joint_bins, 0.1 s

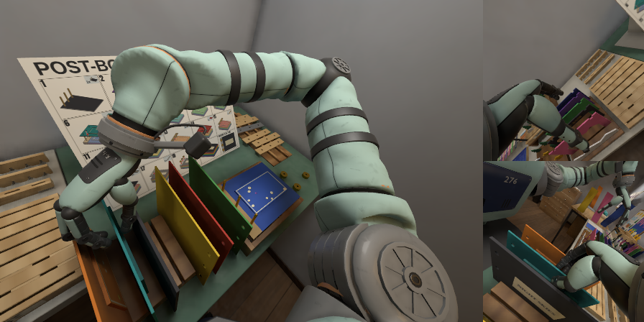R joints 116 72 -78 125 -60 60 143, 372 -44 150, -25 5 -97, -5 100 6, 13, tips 13 27 105, 18 52 106, 3 52 105. L joints 91 105 -31 134 131 -105 92, 430 271 233, 0 0 -100, -100 0 0, 81, tips 13 10 103, 18 -89 104, 3 -90 105. Torso joints 112. Base. Head -44 32. Camera 222 -62 413, 41 -60 -69, -66 -72 22

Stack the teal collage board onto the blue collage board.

128 128 128 128 127 128 129 43 128 128 128 128 128 128 128 128 128 128 128 128 128 128 128 128 255 128 128 128 128 128 128 128 128 128 128 128 128 128 128 128
